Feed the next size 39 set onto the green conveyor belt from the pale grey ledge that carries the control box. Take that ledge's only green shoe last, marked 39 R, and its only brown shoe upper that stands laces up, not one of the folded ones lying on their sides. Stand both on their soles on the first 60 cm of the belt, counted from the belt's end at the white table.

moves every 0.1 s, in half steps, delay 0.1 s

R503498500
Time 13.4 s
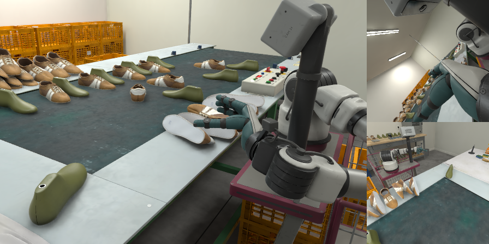C521 R519555420412497548547480586096t515488623i521606624m504606625r487607622e643582389

hold
R500498500500500497500
R497498500500500494500
R493498499500502492500
R492500497501502487500
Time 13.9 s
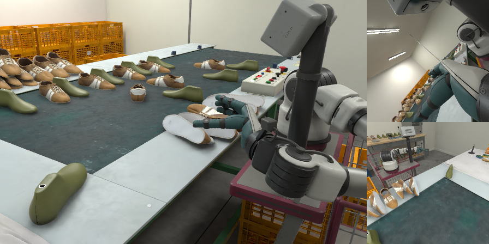C521 R519555420412499548547479586096t515488623i521606624m504606625r487607622e643580389

R489502497500500483500
R487502499499500479500
R484502499500500475500
R482502496500500472500e487454487
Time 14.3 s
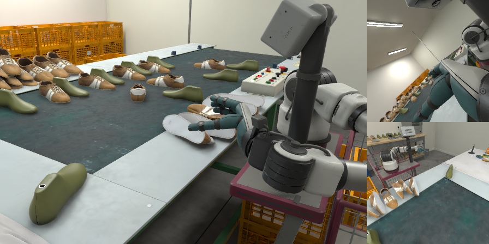C521 R516556419413511549545473585096t515488623i521606624m504606625r487607622e642574387

R479502496500500469500e484450487
R477502497500500466500e482440487
R476502496499498462500e480428489
R475502494499496459500e477422489
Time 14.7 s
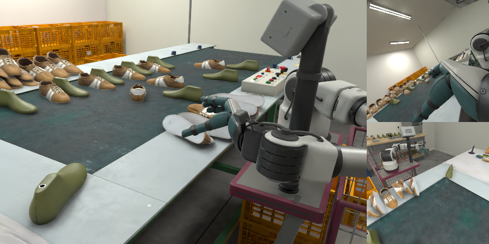C521 R512558419418528549538464585096t515488623i521606624m504606625r487607622e639563384

R473500493499494456500e475416491
R473498493497492455500e470412496
R473498493497490455500
R472496491497488452500
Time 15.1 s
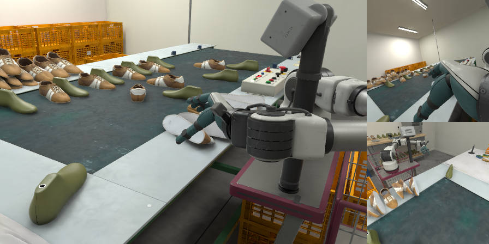C521 R506560417429553546522456587096t515488623i521606624m504606625r487607622e633546383

R472492491496486450500e459400510
R470488490494482449500e458396517
R470484493494480452500e458396523
R470478493492476452500e455392531
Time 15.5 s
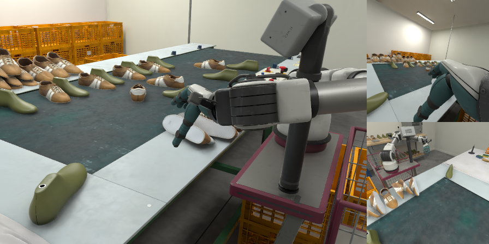C521 R501560415448577538497454589096t515488623i521606624m504606625r487607622e625525384

R472474494492474455500
R470468496492470455500
R470462496490466456500
R469456500490464459500e450398564
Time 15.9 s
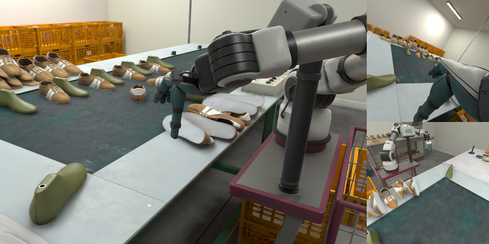C521 R494555413475594524462467586096t515488623i521606624m504606625r487607622e615503392

R469450503489462463500e452406568
R460450514486462469500
R432480539475472489500
R402520566462488510500e419438569
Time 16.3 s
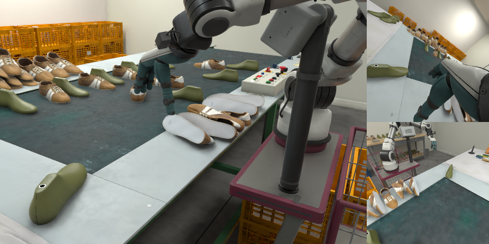C521 R486546414494599511434488574096t515488623i521606624m504606625r487607622e604482407

R395546582456502524500e415452562
R402546592453510532500e421460562
R414534595452516537500e429466562
R428518595455518540500e438468565
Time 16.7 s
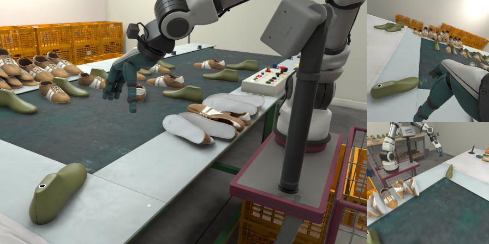C521 R466554428481597484435499576096t515488623i521606624m504606625r487607622e586471420

R439508597457520542500
R452506585465512538500
R466522537484492524500
R475542486507470510500
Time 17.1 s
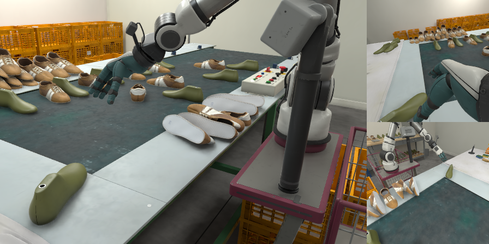C521 R451556447452578460442506581096t515488623i521606624m504606625r487607622e574465434

R480552452521460501500e448508521
R485548448524458501500e449508523
R487540450523460503500e453506527
R489532455521462504500e456504532
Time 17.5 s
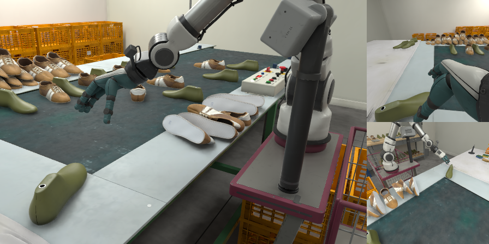C521 R447565439461582459424496565096t515488623i521606624m504606625r487607622e564465440

R490526456520464506500e458504534
R492518460518466507500e462504535
R492512463516470510500e466502534
R493506467513474510500e470502535
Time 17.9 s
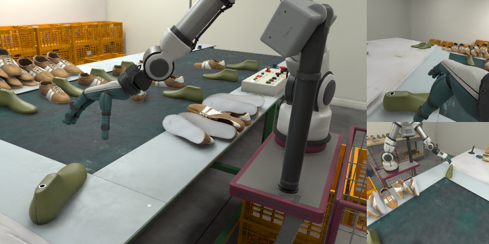C521 R444572429468587462409483539096t515488623i521606624m504606625r487607622e555466446

R494500469513478510500e474502534
R494496472511478511500e476502532
R493492476511480511500e477502531
R493490479510484510500e480502528
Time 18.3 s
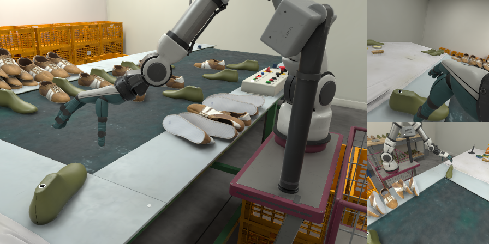C521 R443573423467588465406473521096t515488623i521606624m504606625r487607622e550467453

R494488480508486511500e484502527
R496490484507488510500e486502523
R496488487506490508500e487502521
R496488490507492507500e490500518
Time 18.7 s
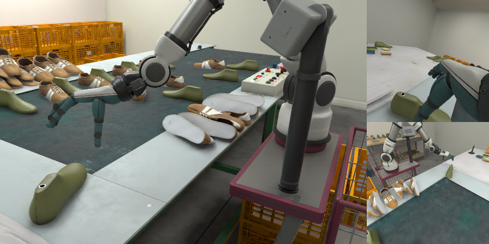C521 R441571420464587467407466510096t515488623i521606624m504606625r487607622e547467458

R497488492506494506500e491500514
R499492493503496506500e494500511
R500492494e496500507
hold
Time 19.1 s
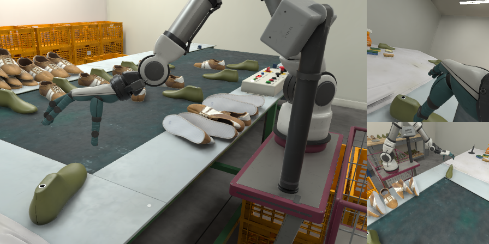C521 R440570418462587469408461506096t515488623i521606624m504606625r487607622e545467461

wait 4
R503496500
hold
R504496499
hold
hold
